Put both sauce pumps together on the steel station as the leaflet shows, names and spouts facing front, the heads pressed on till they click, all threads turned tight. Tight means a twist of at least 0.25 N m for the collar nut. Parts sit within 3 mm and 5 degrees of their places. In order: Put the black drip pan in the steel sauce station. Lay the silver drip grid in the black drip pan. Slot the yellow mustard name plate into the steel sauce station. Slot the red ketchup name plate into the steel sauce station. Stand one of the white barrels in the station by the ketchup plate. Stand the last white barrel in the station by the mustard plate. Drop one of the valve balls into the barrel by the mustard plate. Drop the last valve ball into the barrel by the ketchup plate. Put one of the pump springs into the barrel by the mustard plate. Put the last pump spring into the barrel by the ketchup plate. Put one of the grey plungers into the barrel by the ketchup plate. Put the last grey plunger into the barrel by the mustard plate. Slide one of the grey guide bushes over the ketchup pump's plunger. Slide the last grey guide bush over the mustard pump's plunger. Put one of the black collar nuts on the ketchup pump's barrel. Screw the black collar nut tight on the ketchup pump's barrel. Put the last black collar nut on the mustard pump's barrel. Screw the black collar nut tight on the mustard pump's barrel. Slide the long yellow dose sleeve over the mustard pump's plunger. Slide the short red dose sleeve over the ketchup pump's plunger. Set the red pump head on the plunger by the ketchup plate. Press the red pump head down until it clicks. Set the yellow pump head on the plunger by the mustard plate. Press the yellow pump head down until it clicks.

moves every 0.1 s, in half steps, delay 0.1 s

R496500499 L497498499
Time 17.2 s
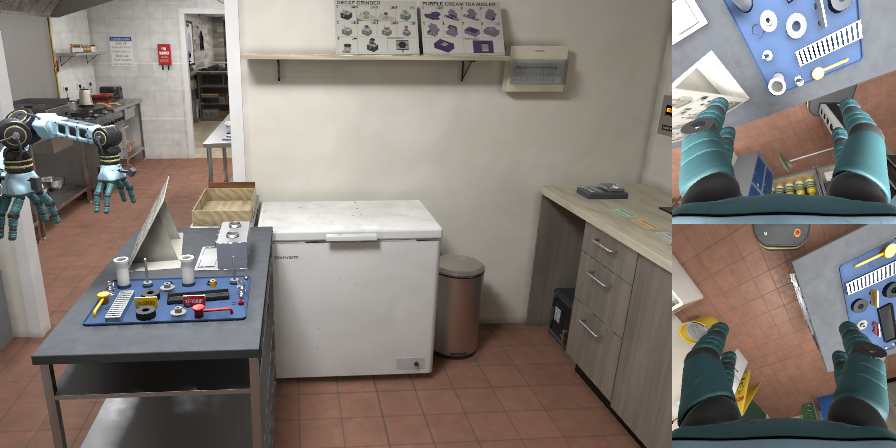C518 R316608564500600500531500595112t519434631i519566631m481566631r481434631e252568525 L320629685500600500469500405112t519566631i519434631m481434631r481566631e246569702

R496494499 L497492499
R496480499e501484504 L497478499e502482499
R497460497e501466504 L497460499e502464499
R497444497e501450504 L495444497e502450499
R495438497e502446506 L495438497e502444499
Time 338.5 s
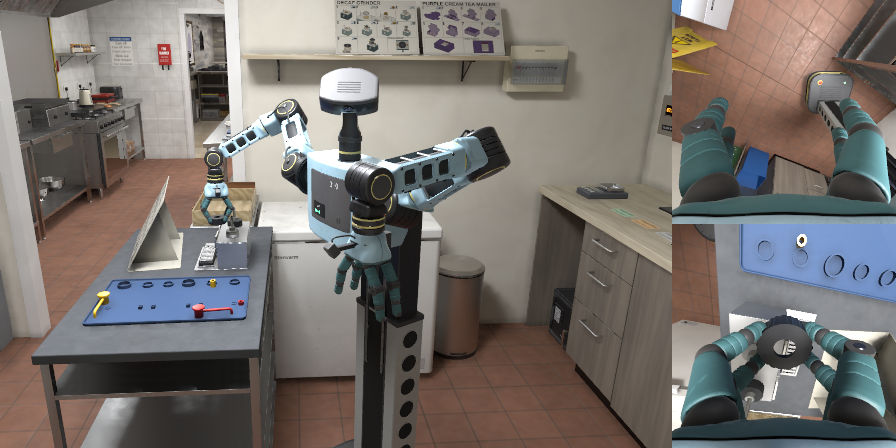C518 R395652728499600499404499471036t520475629i519527631m481527631r481474631e464562728 L515615483500600500444500583112t519566631i519434631m481434631r481566631e575556530

R546490597
R530500566i501456476m501456475r501543476
R515502535i501456476m501456475r501543476
Ri501456476m501456475r501543476
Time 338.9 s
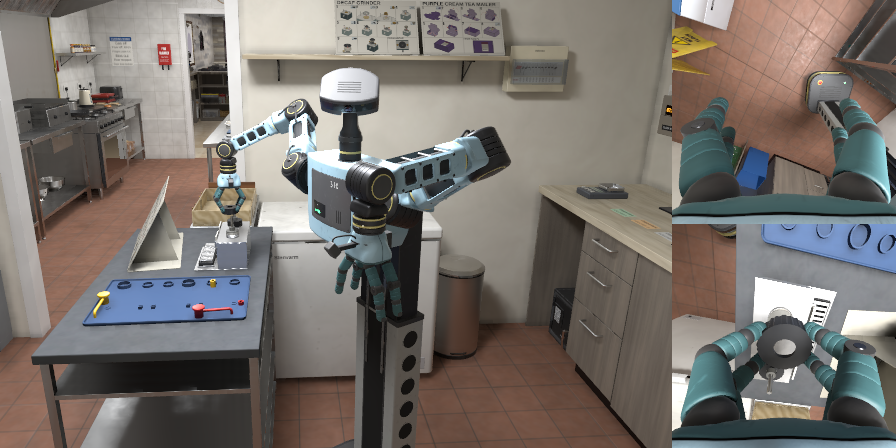C518 R403649744500600498404499471036t520475629i519527631m481527631r481474631e471563729 L515615483500600500445500583112t519566631i519434631m481434631r481566631e575556530

Ri501456476m501456476r501543477
Rt498527490i501456476m501456476r501543477
Ri501456476m501456475r501543476
Ri502456475m502456475r502543476
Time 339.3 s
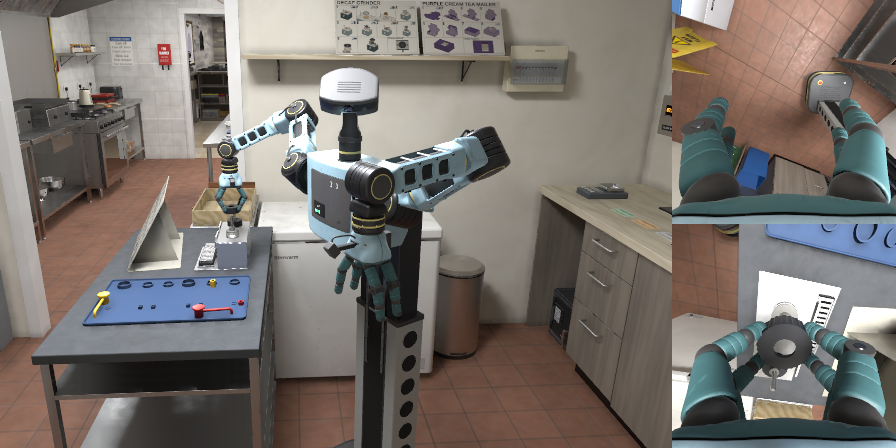C518 R403649746500600499404500471036t520475629i519527631m481527631r481474631e471563730 L515615483500600500445500583112t519566631i519434631m481434631r481566631e575556530

Rt498527489i502456475m502456475r502543476
Ri502456476m502456475r502543476
Ri502457476m502456475r502543476
Ri502457476m502456475r502543476
Ri502457476m502456475r502543476
Ri502457476m502456475r502543476
Ri502456476m502456475r502543476
R502500499i502456476m502456475r502543476
Ri502456476m502456475r502543476
Ri502456475m502456475r502543476
Ri502456475m502456475r502543476
Ri502456475m502456475r502543476
Ri502457476m502456475r502543476
Ri502457476m502456475r502543476
R500510500i502456476m502456475r502543476
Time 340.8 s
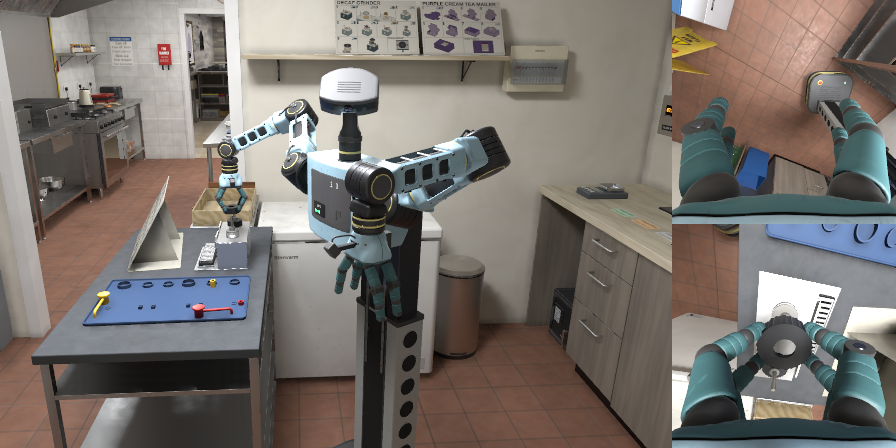C518 R404649746500600499404500471036t519475630i519527630m481527631r481474631e471563729 L515615483500600500445500583112t519566631i519434631m481434631r481566631e575556530

R499530498i502456476m502456475r502543476
R499550498i502456476m502456475r502543476
R499562498i502456476m502456475r502543476
R499564498t498527490i502456476m502456475r502543476
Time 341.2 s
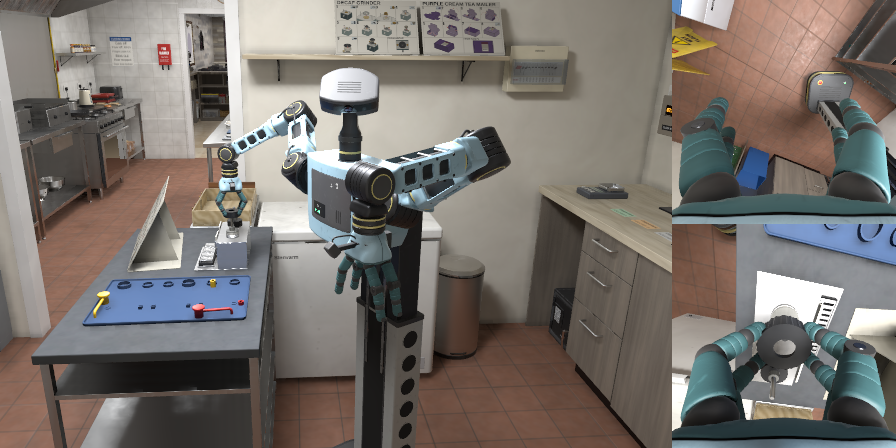C518 R403654746500600499404500471036t519475630i519527630m481527631r481474631e470564730 L515615483500600500445500583112t519566631i519434631m481434631r481566631e575556530

R500564500i502456476m502456475r502543476
R502552499i502456476m502456475r502543476
Ri502456475m502456475r502543476
Ri502456475m502456475r502543476
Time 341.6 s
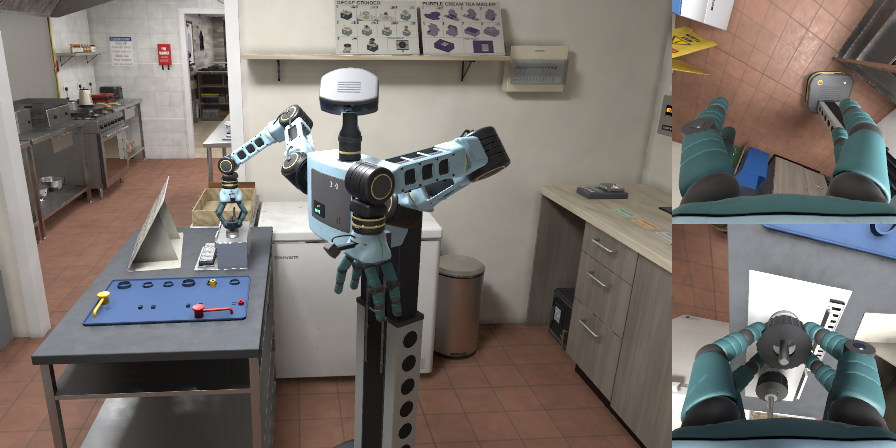C518 R403664746500600499404500471036t519474630i519527630m481527631r481474631e466568732 L515615483500600500445500583112t519566631i519434631m481434631r481566631e575556530

Ri502456476m502456475r502543476
R502500499i502457476m502456475r502543476
Ri502457476m502456475r502543476
Ri502456476m502456475r502543476
Ri502456476m502456475r502543476
Ri502456476m502456475r502543476
Ri502456476m502456475r502543476
Ri502456476m502456475r502543476
Ri502456476m502456475r502543476
R502500499i502456475m502456475r503543476
R502508499i503456475m503456475r503543476
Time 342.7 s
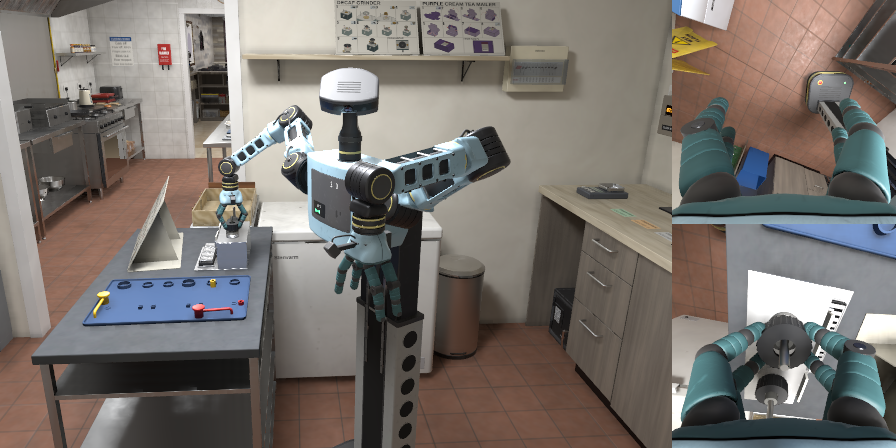C518 R403665746500600499404500471036t519474630i519527630m481527631r481474631e466568732 L515615483500600500445500583112t519566631i519434631m481434631r481566631e575556530

R502514499502500499500i503456475m503456475r503543476
R501520502i503456475m503456475r503543476
R501520502i503456475m503456475r503543476
R501518502i503456475m503456475r503543476
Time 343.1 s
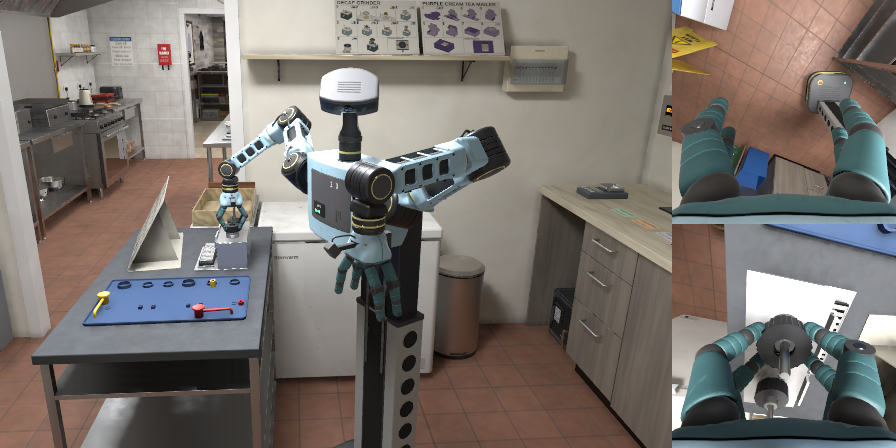C518 R403668746501600500404500471036t519474630i519527630m481527631r481474631e465569732 L515615483500600500445500583112t519566631i519434631m481434631r481566631e575556530

R502516499i503456475m503456475r503543476
R502512499i503456475m503456475r503543476
Ri503456475m503456475r503543476
Ri503457476m503456475r503543476
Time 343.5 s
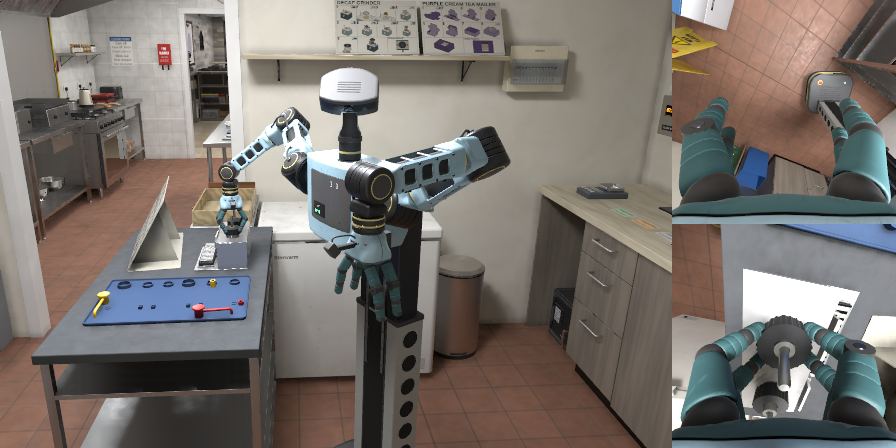C518 R403670746500600500404500471036t519474630i519527630m481527631r481474631e463570732 L515615483500600500445500583112t519566631i519434631m481434631r481566631e575556530

Ri503457476m503456475r503543476
Ri503457476m503456475r503543476
Ri503457476m503456475r503543476
Ri503457476m503456475r503543476
Ri503457476m503456475r503543476
R502504499500524500500i503457476m503456475r503543476
R502504499500568500500i503457476m503456475r503543476
R502504499500610500500i503457476m503456475r503543476
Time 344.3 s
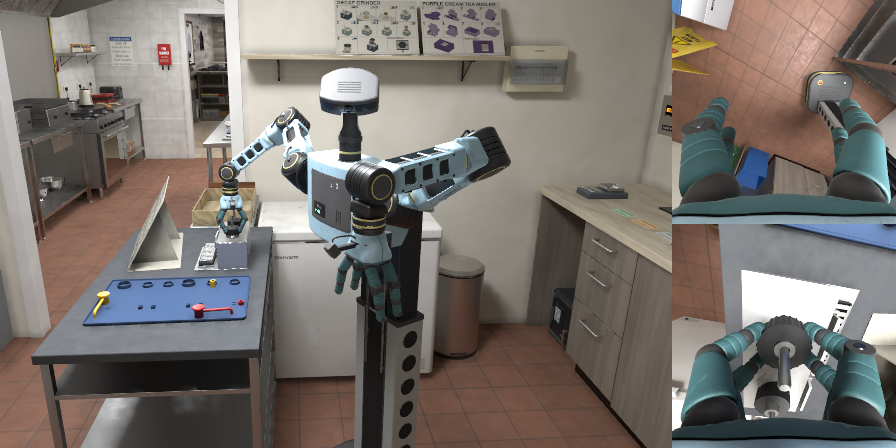C518 R403670746500600500403500477036t519474630i519527630m481527631r481474631e463570732 L515615483500600500445500583112t519566631i519434631m481434631r481566631e575556530

R502504499499634498500i503457476m503456475r503543476e472476484
R502504499497644499500i503457475m503456475r503543476
R502504499497646499500i503457475m503456475r503543476
R502504499500646500500i503457476m503456475r503543476
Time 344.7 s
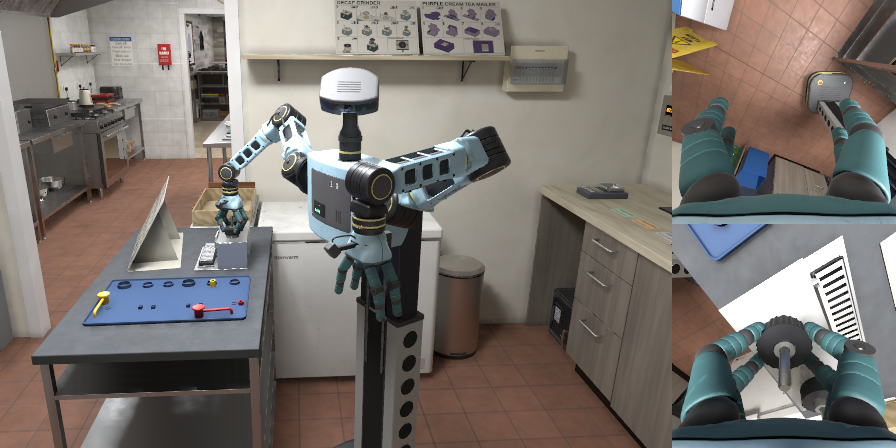C518 R403670745500600500412500547036t519474630i519527630m481527631r481474631e460566730 L515615483500600500445500583112t519566631i519434631m481434631r481566631e575556530

R503504501499646498500i503457476m503456475r503543476
R503504501499648498500i503457476m503456475r503543476
R503504501497648499500i503457476m503456475r503543476e465480476
R503504501500648500500i503457476m503456475r503543476
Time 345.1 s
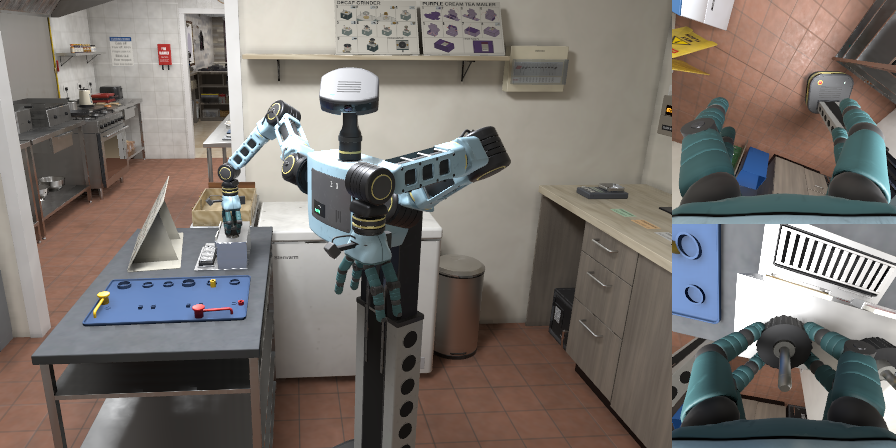C518 R403670745500600500474500597036t519474630i519527630m481527631r481474631e456563727 L515615483500600500444500583112t519566631i519434631m481434631r481566631e575556530

R503504501500646500500i503457476m503456475r503543476e473486481
R502504499500646500500i503457476m503456475r503543476e486494490
R502504499498646501500i503457476m503456475r503543476e497502499
R503504501498648501500i503457476m503456475r503543476e500502500
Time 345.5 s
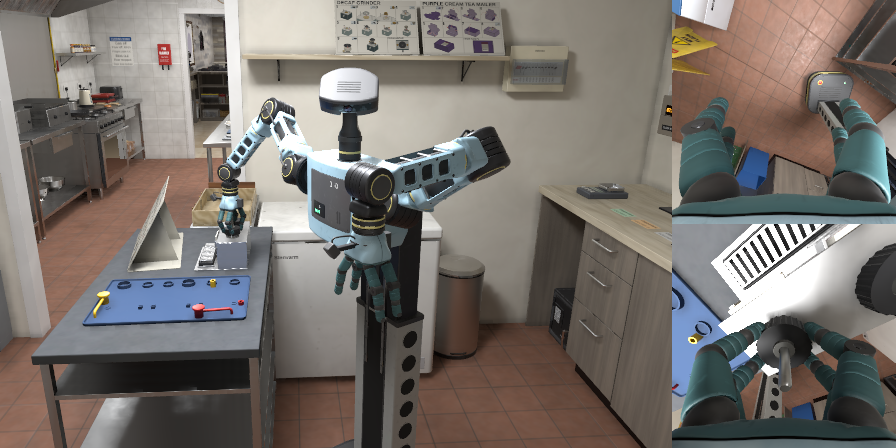C518 R403670746500600500553500585036t519474630i519527630m481527631r481474631e451560724 L515615483500600500445500583112t519566631i519434631m481434631r481566631e575556530

R502504499498648501500i503457476m503456475r503543476e496500499
R502504499498624501500i503457476m503456475r503543476
R502504499498580501500i503457476m503456475r503543476
Ri503457476m503456475r503543476
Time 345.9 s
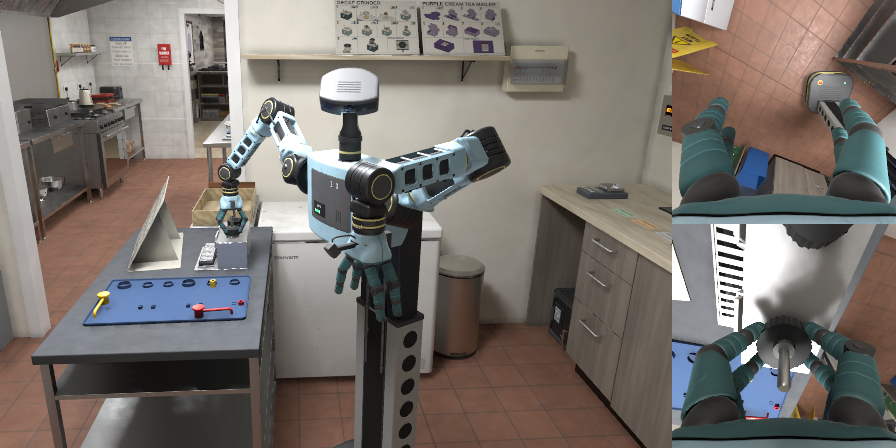C518 R403670746500600500597500525036t519474630i519527630m481527631r481473631e451560723 L515615483500600500445500583112t519566631i519434631m481434631r481566631e575556530

Ri503457476m503456475r503543476
Ri503457476m503456475r503543476
R502504499500500500500i503457476m503456475r503543476
Ri503457476m503456475r503543476
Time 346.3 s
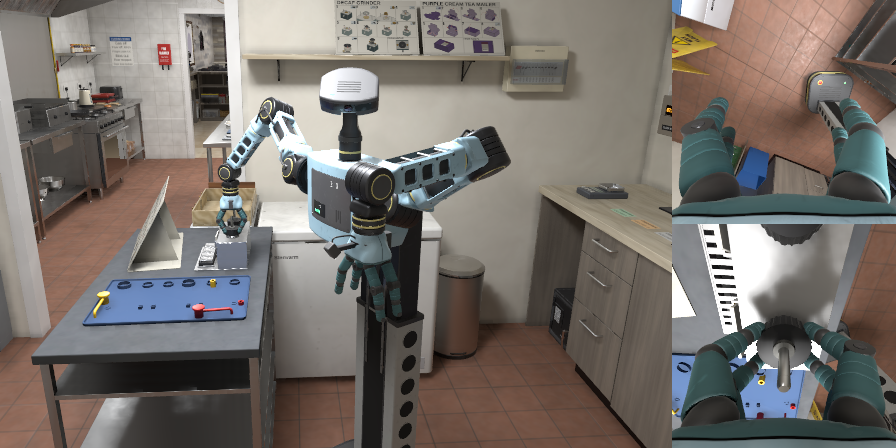C518 R403670746500600499599500515036t519474630i519527630m481527631r481473631e450560723 L515615483500600500445500583112t519566631i519434631m481434631r481566631e575556530

Ri503457476m503456475r503543476
R502504499500506500500i503457476m503456475r503543476
R502504499498530501500i503457476m503456475r503543476
R502504499498554501500i503457476m503456475r503543476
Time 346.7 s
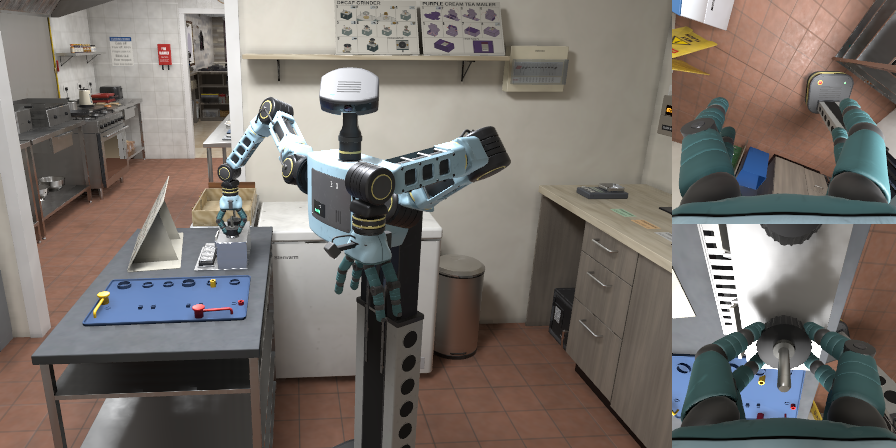C518 R403670746500600500599500514036t519474630i519527630m481527631r481473631e450559723 L515615483500600500445500583112t519566631i519434631m481434631r481566631e575556530

R502504499498552501500i503457476m503456475r503543476
R502504499500534500500i503457475m503456474r503543475
Ri503457476m503456475r503543476
Ri503457476m503456475r503543476
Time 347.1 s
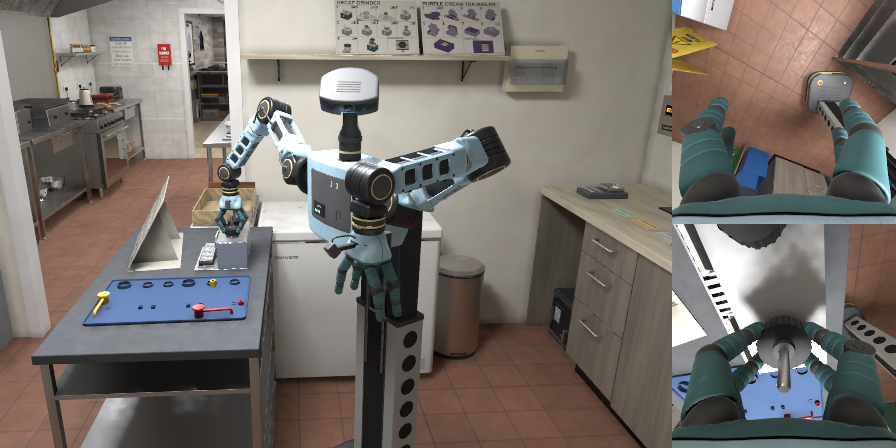C518 R403670746500600499599500490036t519474630i519527630m481527631r481473631e448559721 L515615483500600500445500583112t519566631i519434631m481434631r481566631e575556530

Ri503457476m503456475r503544476
Ri503457476m503456475r504544476
Rt499514496i502476491m502475491r502525491
Rt500499500i500499500m500499500r500500499
R502504499500496500500t500498500i500502500m500502500r500498500
R502504499500490500500t500496500i500504500m500504500r500496500
R502504499500464500500t499494500i500507500m500507500r500494500
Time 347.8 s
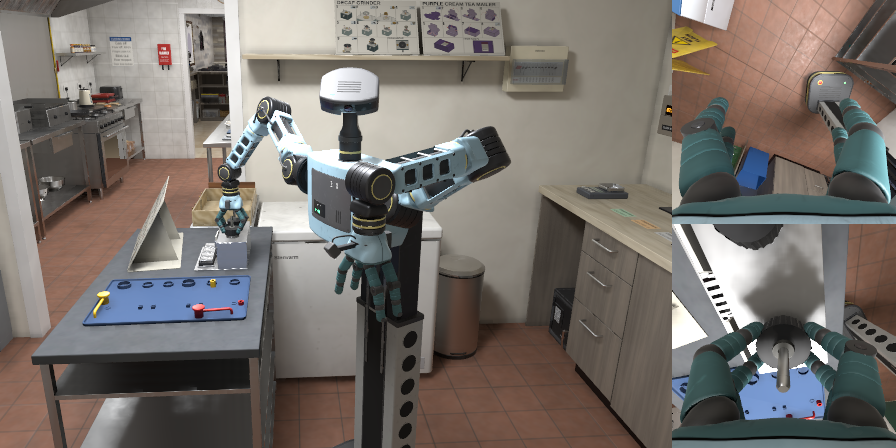C518 R403670746500600500599500489040t519472630i519528630m481528631r481471631e448559721 L515615483500600500445500583112t519566631i519434631m481434631r481566631e575556530

R502502499498422501500t499493500i500507500m500507500r500494500
R502500499498386501500t499494501i500505501
R503498501501364502500t500498501m500502501
R503498501501356502500r500499501
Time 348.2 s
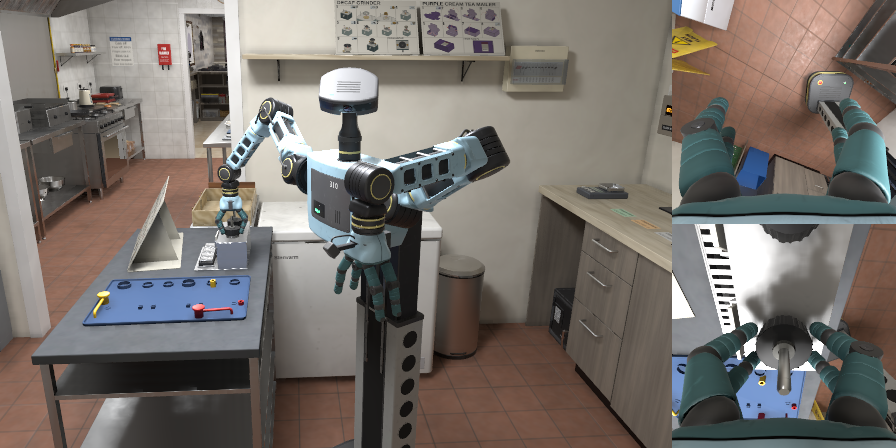C518 R403671745500600499597500523054t519465630i519535630m481535631r481465631e451560724 L515615483500600500445500583112t519566631i519434631m481434631r481566631e575556530

R501498502501354502500
R500500500500352500500
R500500500500352500500
R502500499500352500500
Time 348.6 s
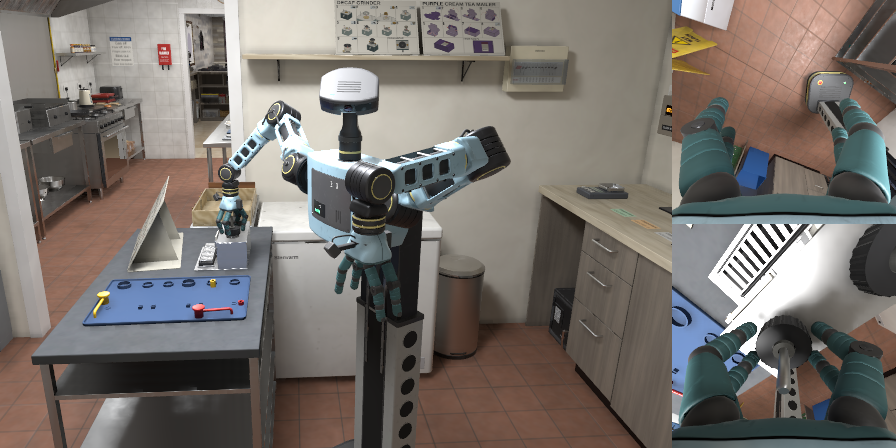C518 R403671745500600499550501587055t519464631i519536631m481536632r481464631e456564728 L515615483500600500444500583112t519566631i519434631m481434631r481566631e575556530

R502500499501354502500
R502500499501354502500
R503498501501354502500
R501498502500354500500
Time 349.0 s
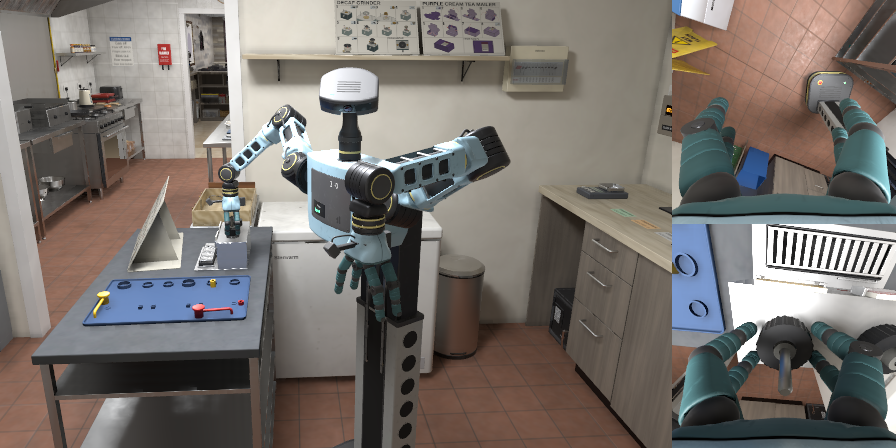C518 R403671745500600499469501595055t519465631i519536631m481536632r481464632e461568731 L515615483500600500445500583112t519566631i519434631m481434631r481566631e575556530

R501500502500354500500
R500500500500352500500
R502500499500352500500
R502500499500352500500
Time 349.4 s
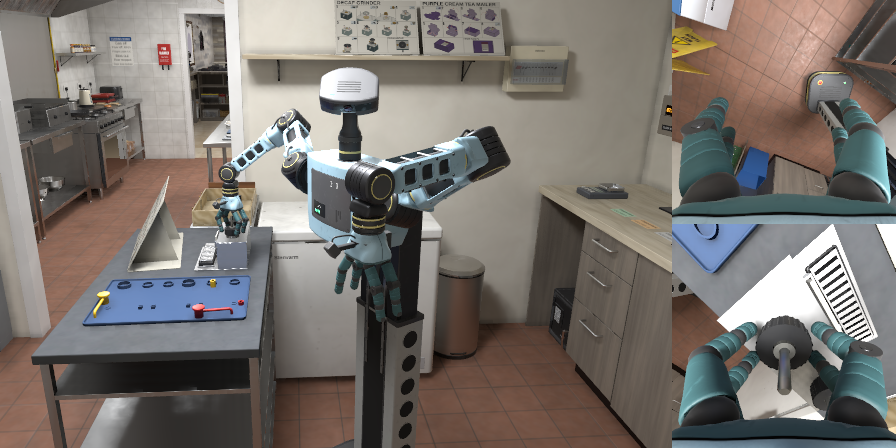C518 R403671746500600500409500542055t519465631i519536631m481536632r481464632e464572733 L515615483500600500445500583112t519566631i519434631m481434631r481566631e575556530

R502500499500354500500
R500500500501354502500
R502500499501354502500
R502498499501352502500
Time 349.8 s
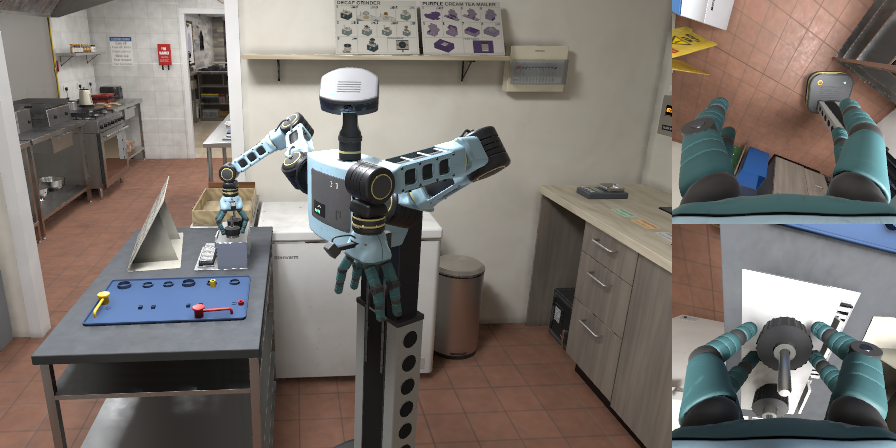C518 R403671746500600500408500461055t519465631i519536631m481536632r481464632e467575735 L515615483500600500445500583112t519566631i519434631m481434631r481566631e575556530

R502498499500352500500
R502500499500352500500
R500500500500354500500
R500500500501354502500
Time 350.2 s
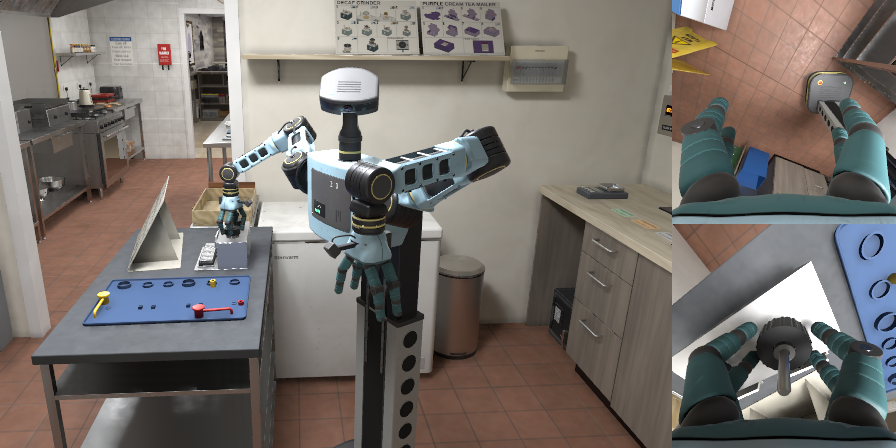C518 R403671745500600499466499406055t519465631i519536631m481536632r481464632e469578736 L515615483500600500445500583112t519566631i519434631m481434631r481566631e575556530

R500500500501352502500
R500500500501378502500
R502500499502422499500
R502498499502464499500
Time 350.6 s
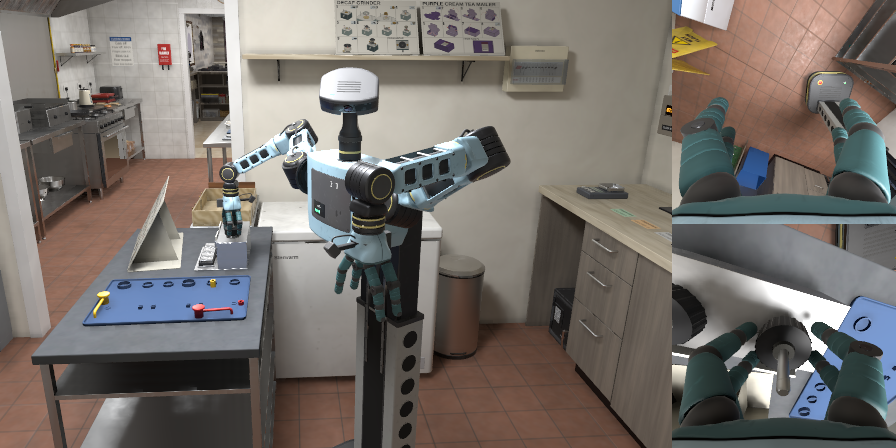C518 R403671746500600499545499411055t519465631i519536631m481536632r481464632e471581737 L515615483500600500445500583112t519566631i519434631m481434631r481566631e575556530

hold
hold
hold
Rt500506500i500494500m500494500r500506500
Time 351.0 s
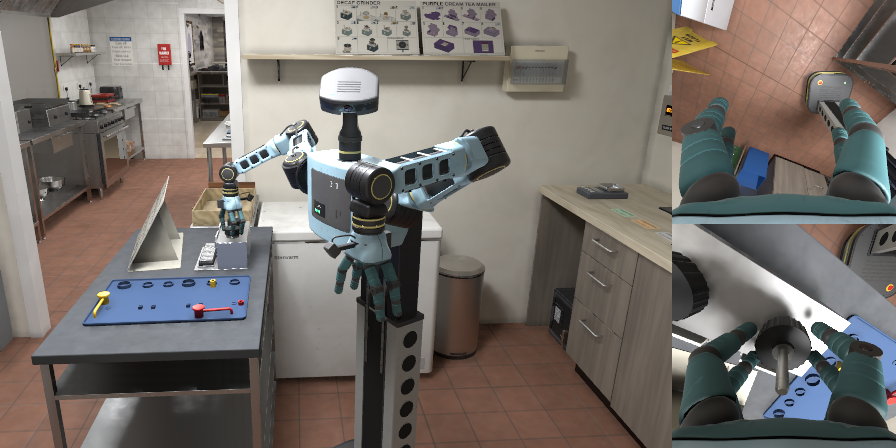C518 R403671745500600500558500419055t519465631i519536631m481536632r481464632e471581737 L515615483500600500445500583112t519566631i519434631m481434631r481566631e575556530

R500500500500508500500t500512500i500488500m500488500r500512500
R500500500500546500500t500512500i500488500m500488500r500512500
R500500500500588500500i500488500m500489499r500512499
R502500499500620500500t500511497i500484496m500482495r500517495
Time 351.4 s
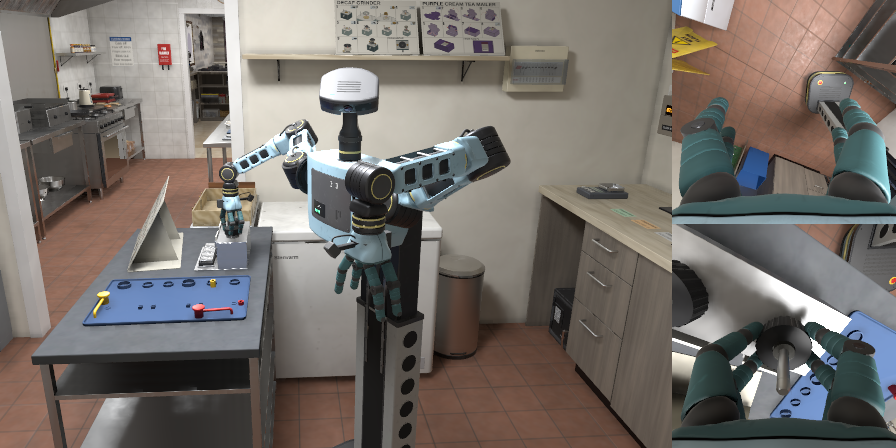C518 R403671746500600500548500412041t519472632i519529632m481529632r481471632e470581737 L515615483500600500445500583112t519566631i519434631m481434631r481566631e575556530

R502500499498632501500t500522491i500466485m500465484r500534485
R502500499498636501500t500531485i500455474m500454473r500545474
R502500499500638500500i500456475m500455474
R502500499500640500500t499529487m500456475r500544476
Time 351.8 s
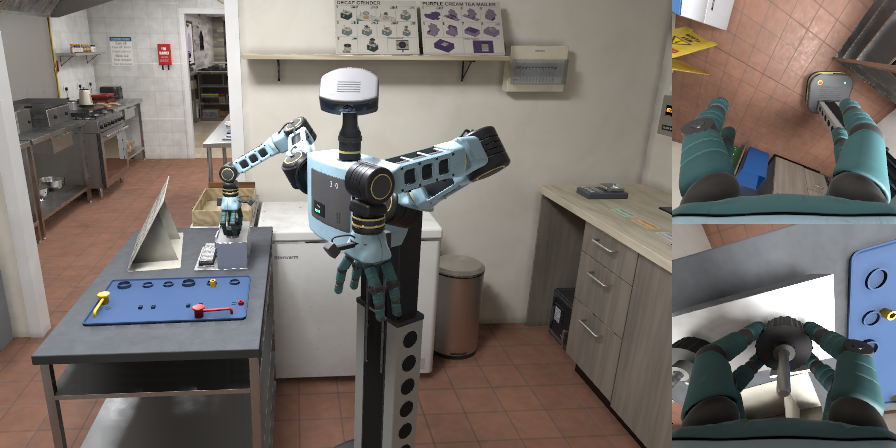C518 R403671746500600500477500403036t520474630i519527631m481527631r481473631e469578736 L515615483500600500445500583112t519566631i519434631m481434631r481566631e575556530

R502498499499640498500
R502498499499640498500
R502498499499638498500
R502498499500638500500
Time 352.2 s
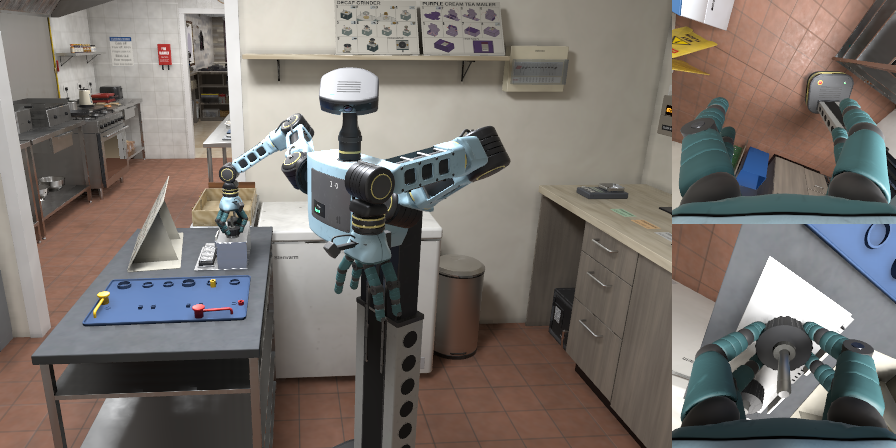C518 R403671746500600500415500447036t520474630i519527631m481527631r481473631e467575735 L515615483500600500445500583112t519566631i519434631m481434631r481566631e575556530

R502498499500638500500
R502498499500640500500
R502498499499640498500
R502500499497640499500
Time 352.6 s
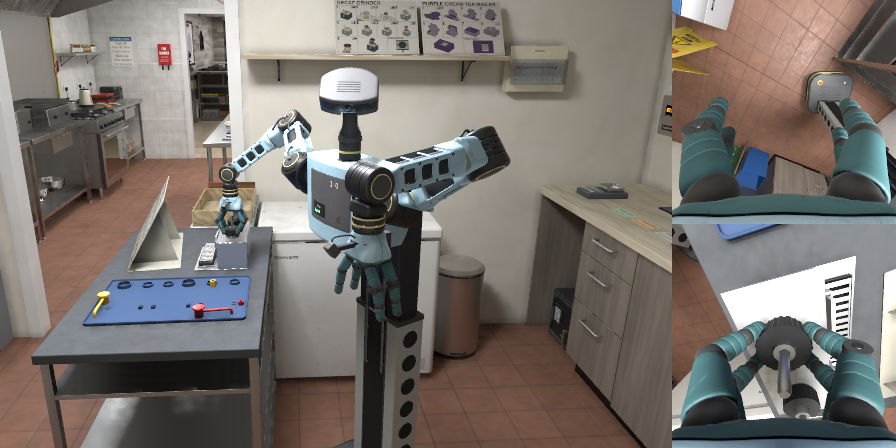C518 R403671746500600500403500523036t520474630i519527631m481527631r481473631e465572733 L515615483500600500445500583112t519566631i519434631m481434631r481566631e575556530

R502500499497640499500
R502498499500638500500
R502498499500638500500
R502500499500638500500
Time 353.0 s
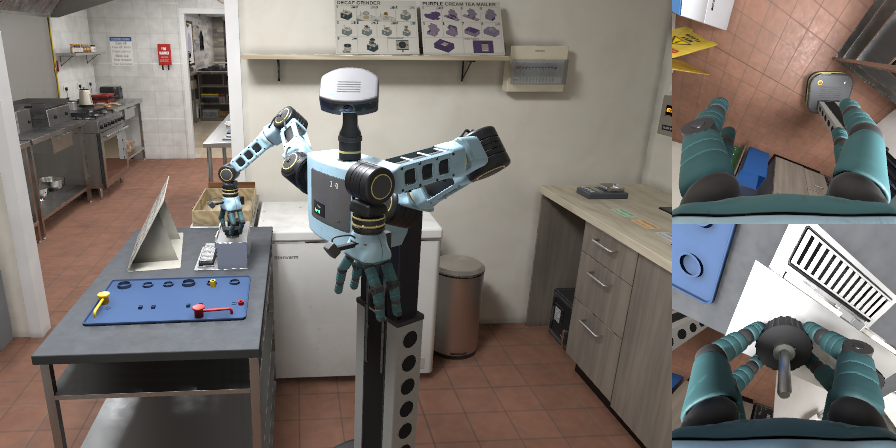C518 R403671746500600500447500585036t520474630i519527631m481527631r481473631e461569732 L515615483500600500445500583112t519566631i519434631m481434631r481566631e575556530

R502500499498640501500
R502500499498640501500
R502500499498640501500
R502500499498638501500
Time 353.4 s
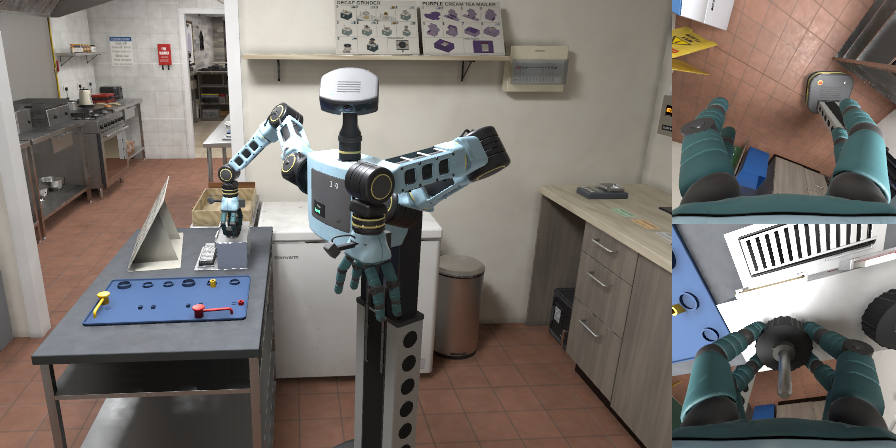C518 R403671746500600500522500597036t520474630i519527631m481527631r481473631e458566729 L515615483500600500445500583112t519566631i519434631m481434631r481566631e575556530

R502500499498638501500
R502500499498638501500
R502500499500632500500
R502498499500596500500
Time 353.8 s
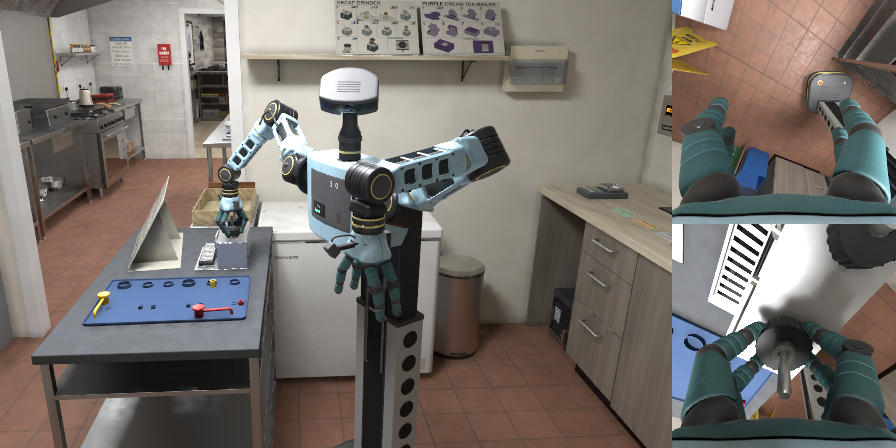C518 R403672746500600499584500554036t520474630i519527631m481527631r481473631e453562726 L515615483500600500445500583112t519566631i519434631m481434631r481566631e575556530

hold
hold
Rt498526490i501460478m501459478r501540479
Rt498520493i501467485m501467485r501533485
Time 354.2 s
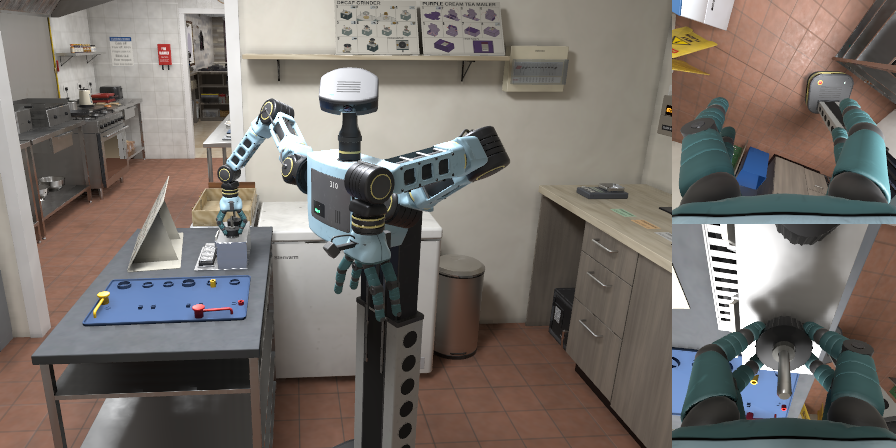C518 R403672746500600499597500524036t520474630i519527631m481527631r481473631e451561724 L515615483500600500445500583112t519566631i519434631m481434631r481566631e575556530

Rt499520494i501468486m501467486r501532487
Ri501468486m501467486r501532487
Rt499523492i501464483m501463482r501536483
R504498499t499520493i501468486m501467485r501532486
Ri501468486m501467485r501532486
Ri501468486m501467486r501532486
Ri501468486m501468486r501533486
Ri501469486m501468486r501533486
Rt499522493i501466485m501466485r501535485
Rt499525491i501462481m501462481r501539481
R504498499500520500500t499529488i501457476m501456476r501544476
R504498499500554500500i501457476m501456476r501544476
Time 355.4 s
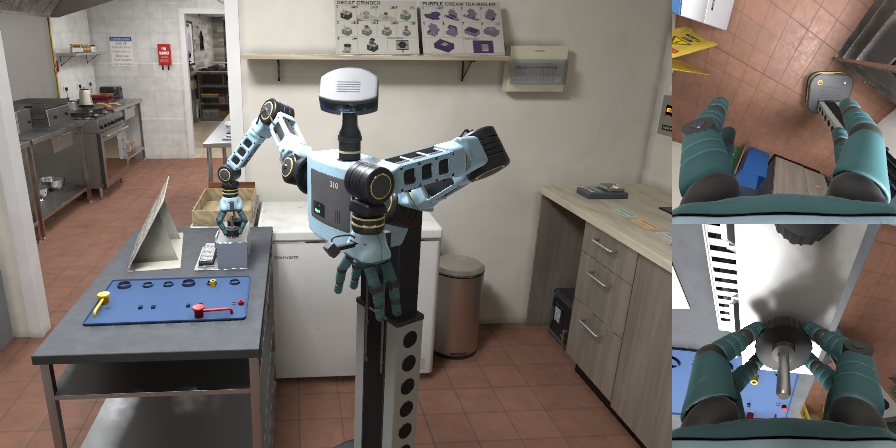C518 R403672746500600499597500524037t519473630i519526631m481527631r481473631e451561724 L515615483500600500445500583112t519566631i519434631m481434631r481566631e575556530

R502498499500568500500i501457476m501456476r501544476
R501498497500552500500i501458476m501457475r501544475
Ri501457476m501456475r501544475
Rt499527490i501460479m501459479r501541479
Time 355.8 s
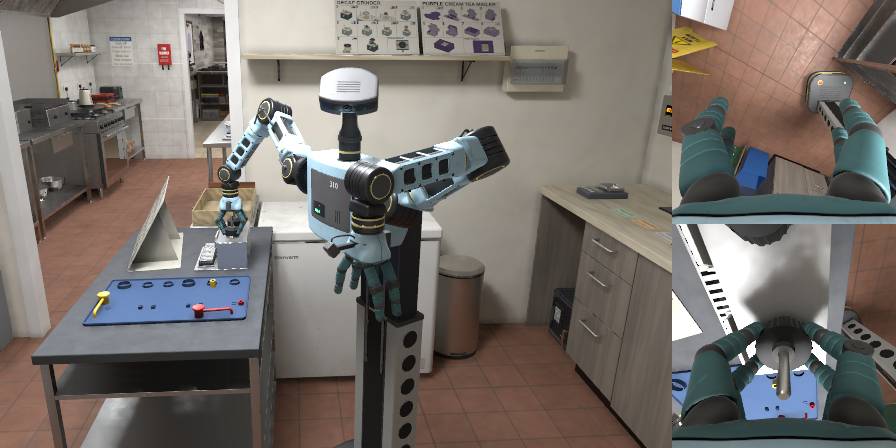C518 R403672746500600499600500494037t519474630i519526631m481527631r481473631e449560723 L515615483500600500445500583112t519566631i519434631m481434631r481566631e575556530

Rt499527489i501459478m501458477r501542478
Rt499529488i501457476m501456475r501544476
Rt499522492i501466484m501465484r501535484
Rt500508498i500487497m500487497r500513497
R504496499501498502500t500499500i500501500m500501500r500499500
R504498499501494502500t500497500i500503500m500503500r500497500
R502498499500482500500t500495500i500505500m500505500r500495500
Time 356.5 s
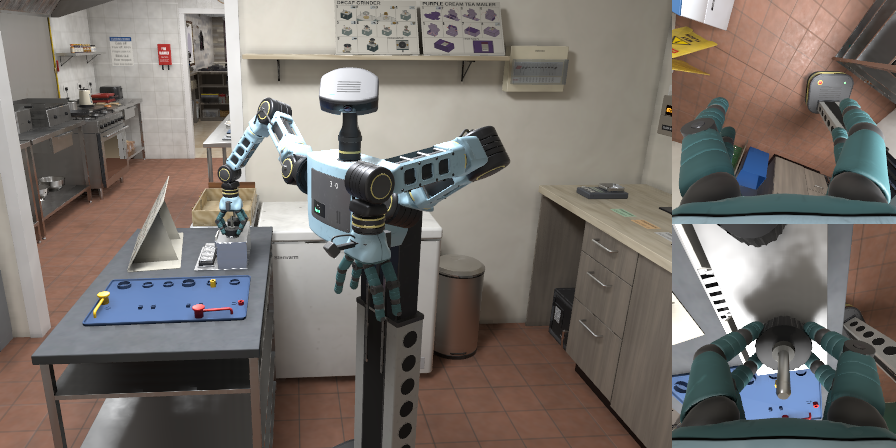C518 R403672746500600499600500493040t520472630i519528631m481528631r481471631e449560722 L515615483500600500445500583112t519566631i519434631m481434631r481566631e575556530

R502498499500448500500t499493501i500508500m500508500r500493500
R502498499500410500500t499492501i500507500
R502498499501380502500t499496501i500504500m500504500r500497500
R503500501501368502500t500499500
